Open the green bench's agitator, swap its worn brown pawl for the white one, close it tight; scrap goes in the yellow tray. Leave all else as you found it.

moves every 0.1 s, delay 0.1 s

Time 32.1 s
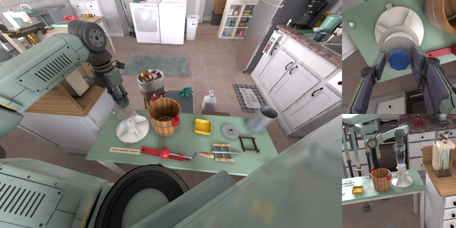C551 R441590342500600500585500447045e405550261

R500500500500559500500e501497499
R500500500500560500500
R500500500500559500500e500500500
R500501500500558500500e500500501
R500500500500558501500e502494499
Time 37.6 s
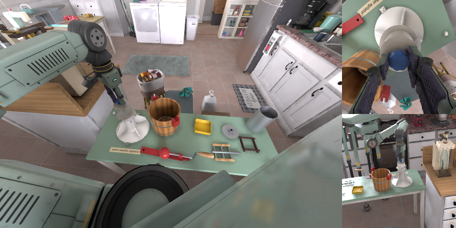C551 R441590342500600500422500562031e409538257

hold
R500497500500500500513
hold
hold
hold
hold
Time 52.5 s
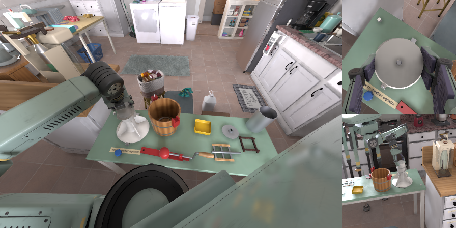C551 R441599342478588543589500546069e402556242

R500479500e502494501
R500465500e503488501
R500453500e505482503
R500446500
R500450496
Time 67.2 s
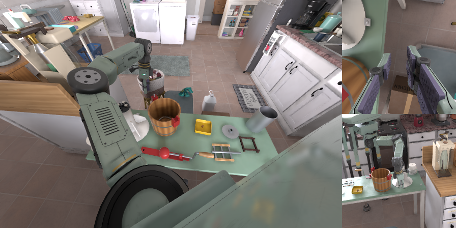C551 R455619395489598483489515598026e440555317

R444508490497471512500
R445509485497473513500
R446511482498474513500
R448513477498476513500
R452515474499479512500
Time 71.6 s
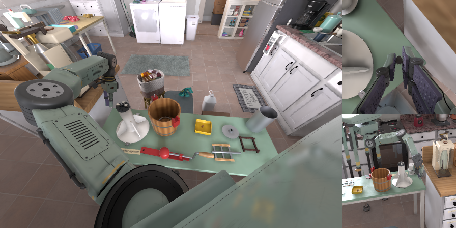C551 R407623369478593471434508575011e422553299

R516468484504539486500e482482457
R517470484505539488500e482490458
R516473484506540490500e480503458
R516474485507540491500e482506460
R516476485507540493500e486504462
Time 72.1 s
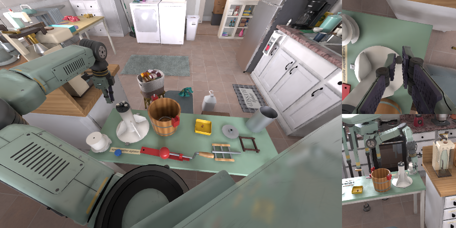C551 R415607361486599494501507600011e412544277

R516475485508540496500e489502462
R517476483509540498500
R517476483509540499500
R518476482509540501500
R518477482510539503500
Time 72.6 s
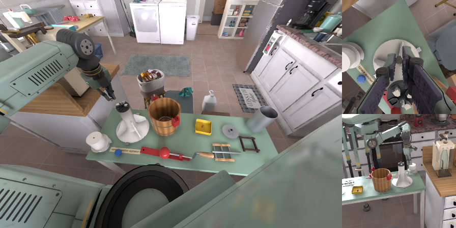C551 R424594352494598516566492575011e406546257

R520476480511540505500
R522476478512539506500
R524479477511535507500e497514467
R524485476510532508500e498515468
R519500481508525507500e498519475
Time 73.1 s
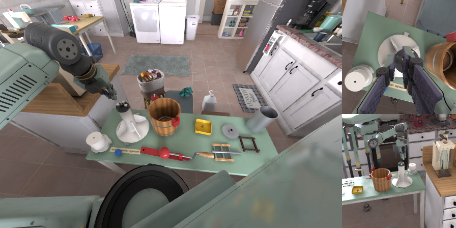C551 R435582341501593538599493515011e403553239

R513515487507520506500
R506523494504511503500
R503523498502505501500
R501518500
R500511500
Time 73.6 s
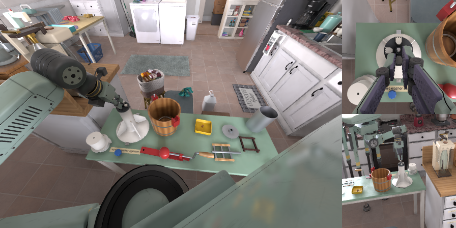C551 R440590336505589545599500490011e402563230

R499505500
hold
R500500500
hold
R500500500
R500502500
R499503499
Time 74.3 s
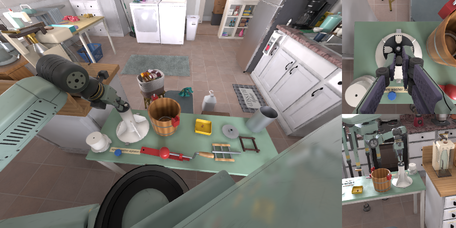C551 R440592336505589545599500490011e402564229

R499504499
R500504499
R501504500
R500504500
hold
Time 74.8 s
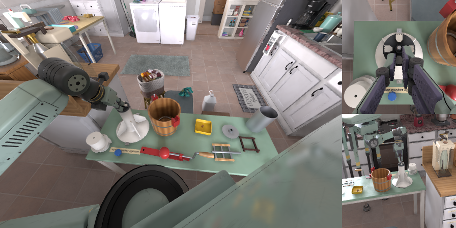C551 R440593336505589546599500490011e402566229

hold
hold
R500500500499500500510
R500500500499500500509
hold
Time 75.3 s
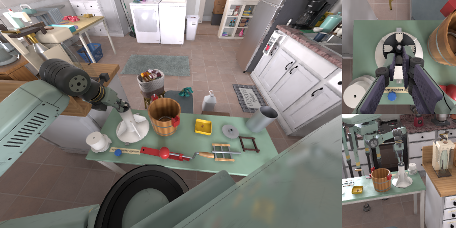C551 R440594336505589545599500490014e402566229

hold
R500497500
R501491500
R499481499500498500540
R497470497499495500540
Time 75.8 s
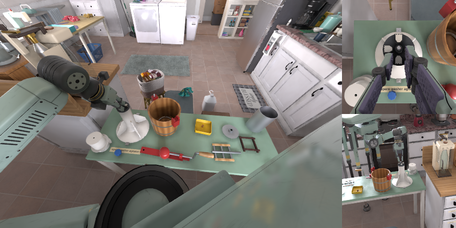C551 R440592336505589545599500490020e402565229

R490471492499490500540
R481481484498486500540
R471499476498480500540
R466515471498475500540
R463526469498470501540
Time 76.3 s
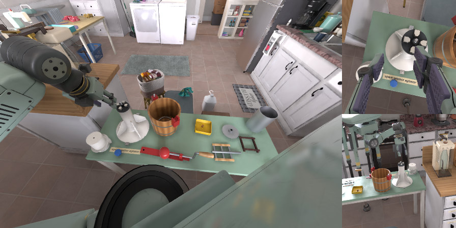C551 R431584328494590542599500515055e405557223

R464532470499468501536
R466537472501468502500
R469540475503469503500
R474541480504473503500
R479542486503478503500
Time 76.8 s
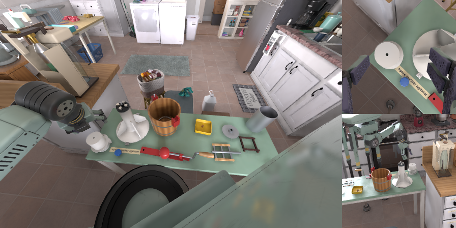C551 R413602314470589533576501565096e411558207

R485537493503485502500
R492526498
R496515501500497500500
R499506501
R500501501500500500500
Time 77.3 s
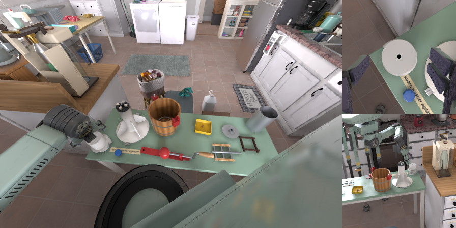C551 R407616311462588530562500578096e411563204

hold
hold
hold
R499506501
R497514501
R496522503
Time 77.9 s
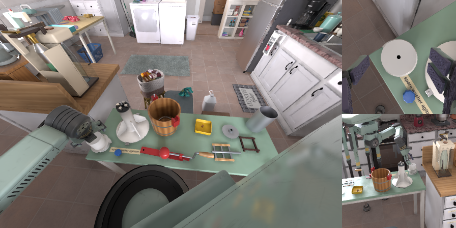C551 R407618312462588530562500578096e411564205

R495526504
R495522504
R497515502
R499507501
hold
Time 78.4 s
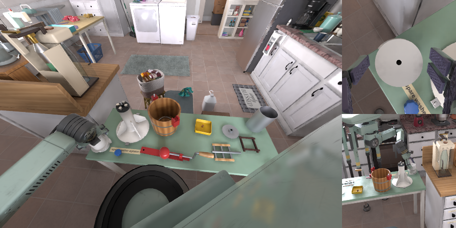C551 R405628313462588530562500578096e409570206

hold
R500500499500500500460
R500500500500500500460
R500500500500500500460
R500500500500500500460
R500500500500500500460
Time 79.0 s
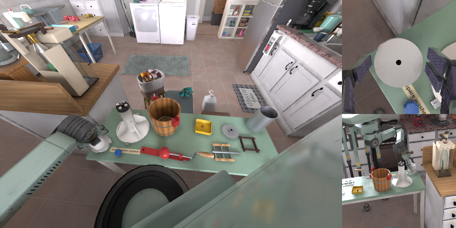C551 R405628313462588530562500578086e409570206

R500500500500500500460
R500500500500500500460
R500500500500500500490
R500500500500500500490
R500500500500500500490
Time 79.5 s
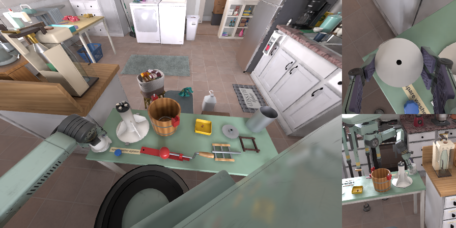C551 R405628313462588530562500578069e409570206

hold
hold
R499493500
R500484500
R501468501500502500500
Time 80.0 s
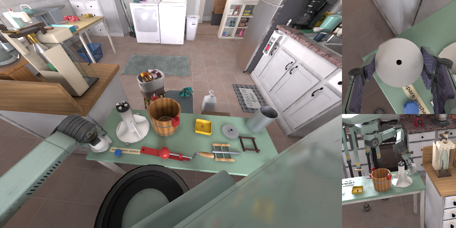C551 R405628313462588530562500578069e409570206

R503456502500504500500
R506448505500506500500
R510444509499507500500
R515445513499508500500
R519447515500509500500
